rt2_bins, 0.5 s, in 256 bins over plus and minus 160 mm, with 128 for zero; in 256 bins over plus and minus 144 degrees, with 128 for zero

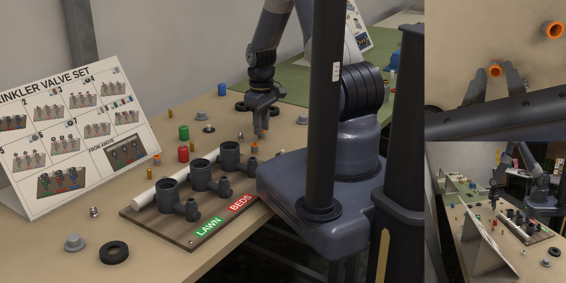R 446 -12 34, 0 0 -100, -45 89 -1, 30. Base. Camera -694 640 646, 82 -36 -44, -42 -91 -5

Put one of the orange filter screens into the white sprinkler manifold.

0 127 128 128 128 128 128 219 128 128 128
